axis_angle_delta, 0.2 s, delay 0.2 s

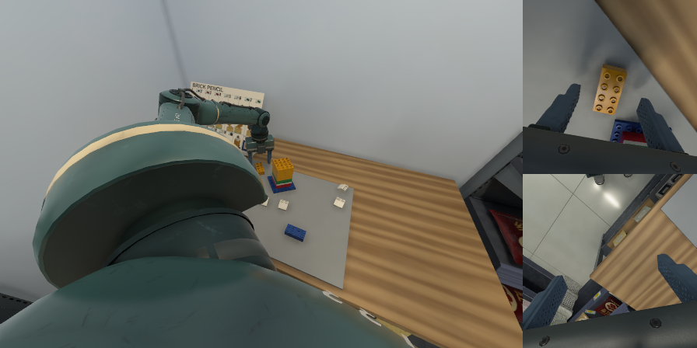R 346 -102 388, 0 0 -100, 0 100 0, 110. L 375 615 56, 0 0 -100, 95 -31 0, 70. Base. Head 60 43. Camera 71 72 572, 36 63 -69, 87 -50 0

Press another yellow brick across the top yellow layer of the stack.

right position: 0.0 0.0 0.0
left position: -0.1 0.0 -0.5; rotation: 0.88 -0.44 -0.17 0.4
base: 0.0 0.0 0.0
head: -0.1 0.0
